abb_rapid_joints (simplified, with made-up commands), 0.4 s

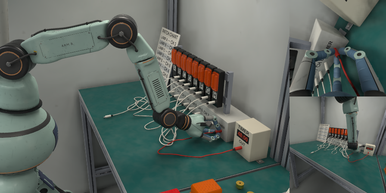R joints 20 64 91 155 48 11, 677 -183 34, 90 -1 -45, -45 0 -90, 13, tips 0 -17 144, 13 4 145, -13 5 146. Torso joints 280. Base. Camera 24 -1136 681, 32 86 -40, 94 -35 -2
MoveAbsJ [19.7,63.6,91.1,155.4,47.6,10.8], v10, fine, tool0;
g_MoveTo 13.1;
Set_thumb [0.0,-16.5,144.0];
Set_index [12.7,4.1,145.4];
Set_middle [-13.0,4.8,145.8];
Set_torso [279.7];
Set_base [0.0,0.0,0.0];

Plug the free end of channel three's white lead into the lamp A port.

MoveAbsJ [19.7,63.3,91.9,155.5,48.0,10.6], v10, fine, tool0;
g_MoveTo 24.3;
Set_thumb [0.0,-19.8,145.3];
Set_index [18.3,10.1,145.8];
Set_middle [-18.1,9.4,146.3];
Set_base [0.1,0.0,0.0];
